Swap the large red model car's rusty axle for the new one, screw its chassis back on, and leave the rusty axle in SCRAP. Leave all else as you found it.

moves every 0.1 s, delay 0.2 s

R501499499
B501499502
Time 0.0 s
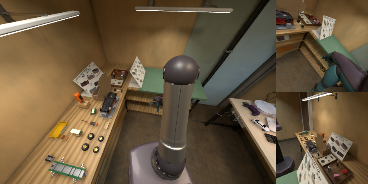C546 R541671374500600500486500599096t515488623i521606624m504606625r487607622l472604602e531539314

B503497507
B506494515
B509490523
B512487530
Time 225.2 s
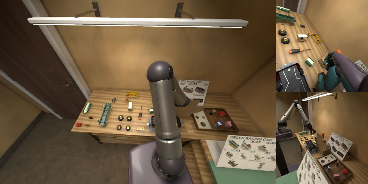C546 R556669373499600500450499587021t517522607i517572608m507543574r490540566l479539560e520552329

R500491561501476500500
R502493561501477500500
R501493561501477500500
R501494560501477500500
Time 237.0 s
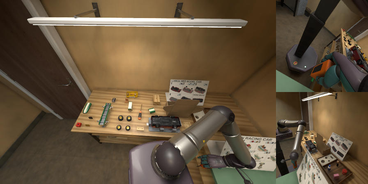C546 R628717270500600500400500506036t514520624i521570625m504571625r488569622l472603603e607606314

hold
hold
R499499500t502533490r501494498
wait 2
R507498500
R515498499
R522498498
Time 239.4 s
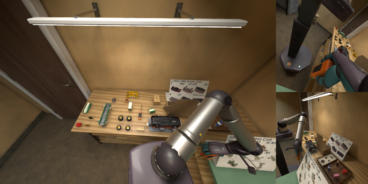C546 R623690286501600499401501516036t515520624i522571626m504571625r488569622l472603603e593585324

R473459549500507500500
R472460550500507500500
R472461551501507500500
R472463552501507500500
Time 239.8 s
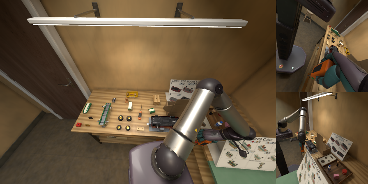C546 R615677303501600499403502524036t515520624i522571626m504571625r488569622l472603603e579572330

R472466553501507500500
R472471556500507500500
R471477557500507500500
R472485559500507500500
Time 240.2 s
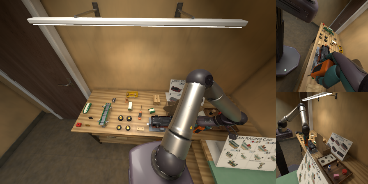C546 R607666319502600499405502531036t515520624i522571626m504571625r488569622l472603603e563562332

R474492557501507500500
R479498549501506500500
R484500537
R491501521500502500500
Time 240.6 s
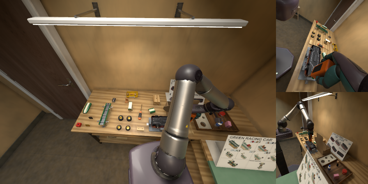C546 R597659341502600499408502540036t515520624i522571626m504571625r488569622l472603603e551558333

R496500509
R499499501
hold
hold
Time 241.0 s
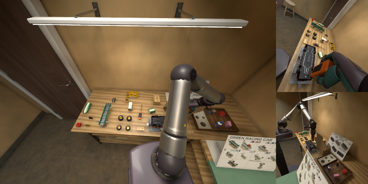C546 R593659351502600498410502543036t515520624i522571626m504571625r488569622l472603603e547558334

Rt503533490r500495499
hold
hold
hold
hold
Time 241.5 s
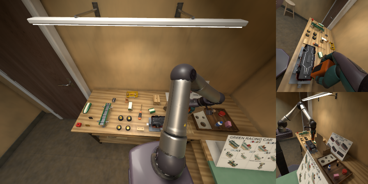C546 R593659351502600499410502543036t516520624i522571626m504571625r488569622l472603603e547558335

R500499498
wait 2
R501500496
R501501494
R501504494i498480494r501495499
R501506496
R500508498
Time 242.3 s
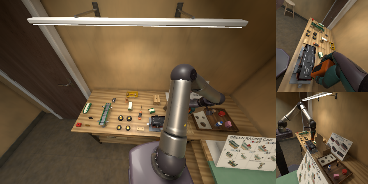C546 R594660350502600499410502543036t516520624i522571626m504571625r488569622l472603603e548558335

R500508499
R499505499
hold
hold
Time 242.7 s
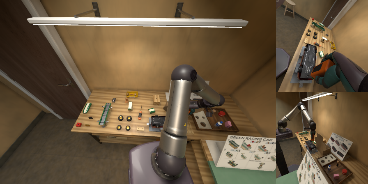C546 R594662349502600498410502543036t516520624i520571625m504571625r488568622l472603603e549560336

hold
R500502499t501533489r501494498
R500507499
R500510499
R500511499t500533490r500496499
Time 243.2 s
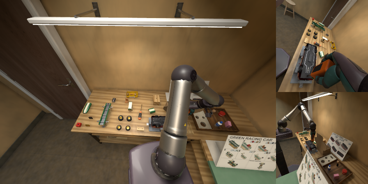C546 R594663350502600499410502543036t516520624i520571625m504571625r488568622l472603603e549560336

R500509499t502533490i500481495
R500507499
hold
R500506499500501500500
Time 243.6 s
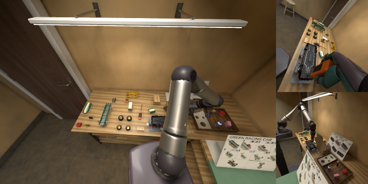C546 R594664350502600499410502543036t516519624i520570625m504570625r488568621l472603603e550561337

hold
R500506498
R500506498
hold
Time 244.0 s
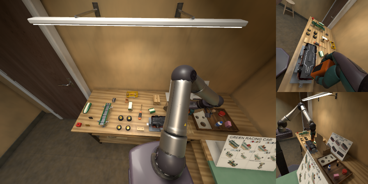C546 R594664350502600499410502544036t516520624i520571625m504570625r488568621l472603603e549560336

hold
hold
R500506499
hold
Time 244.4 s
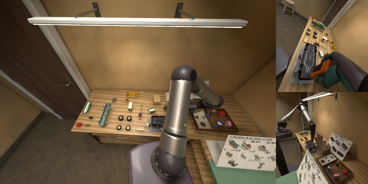C546 R594664350502600500410502544036t516520624i520571625m504570625r488568621l472603603e549560336

R500507499
hold
R500506499
hold
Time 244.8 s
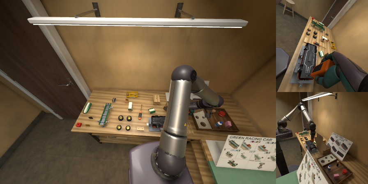C546 R594664350502600499410502544036t516520624i520571625m504570625r488568621l472603603e549561336

hold
R500506498
hold
R500506498
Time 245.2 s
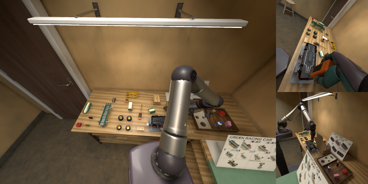C546 R594664350502600499410502544036t516520624i520571625m504570625r488568621l472603603e549561337

R500506499
R500506499499501500500
hold
R500506499
